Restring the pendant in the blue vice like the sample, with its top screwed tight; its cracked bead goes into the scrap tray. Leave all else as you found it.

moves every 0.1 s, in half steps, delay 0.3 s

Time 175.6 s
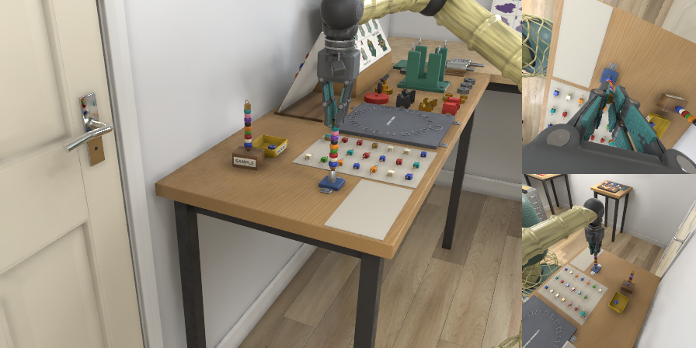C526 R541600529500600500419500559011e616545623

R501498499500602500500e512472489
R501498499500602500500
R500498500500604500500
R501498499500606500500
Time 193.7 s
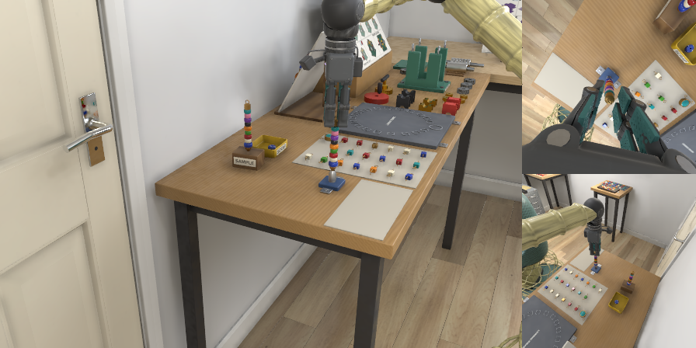C526 R541600529500600500487500599025e619539621

R501500499500398500500
R500500500500398500500
R500500500501396499500e485530508
R500500497500398500500
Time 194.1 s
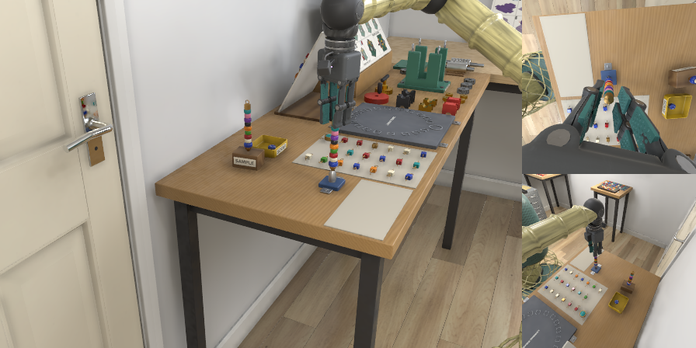C526 R541600529500600500421500561025e616546623

R501502499500398500500
R500500500500398500500
R500500500500398500500
R501500499501398499500e486530505
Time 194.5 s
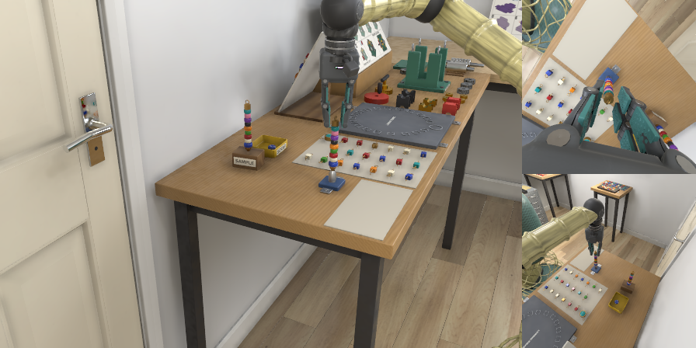C526 R541600529500600500401500487025e614552625

R501500499501396501500
R499500499500396500500
R499500499501398499500
R499500499500398500500
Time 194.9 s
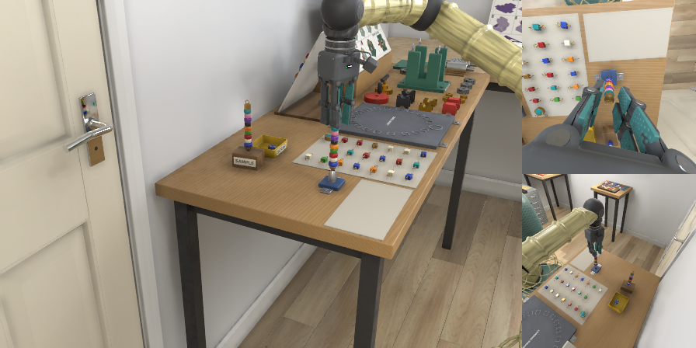C526 R541600529499600500440500420025e611558626

R501500499500398500500
R503498500500398500500e490522501
R501500499500398500474
R499502499500418500500
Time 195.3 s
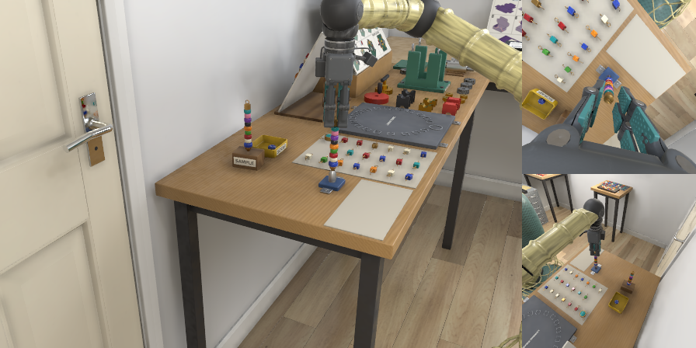C526 R541600529500600500514500401025e609562627

R500500500500448500500
R501498499501472501500
hold
hold
